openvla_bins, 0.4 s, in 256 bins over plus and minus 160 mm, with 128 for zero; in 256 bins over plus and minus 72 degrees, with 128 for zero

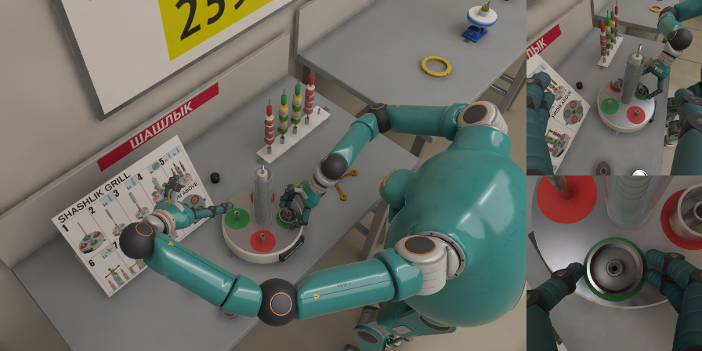R 82 121 1472, -49 62 62, -26 -78 57, 65, tips 0 -41 146, 12 40 147, -12 40 146. L -149 45 1124, 40 -35 85, 89 36 -27, 126, tips 0 75 145, 12 -74 147, -12 -74 147. Base. Camera 1334, 0 -60 -80

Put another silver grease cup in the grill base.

135 118 119 128 127 128 153 128 124 128 128 131 128 128 132 128 127 138 137 125 125 126 246 128 122 128 128 134 128 128 134 128 128 128 128
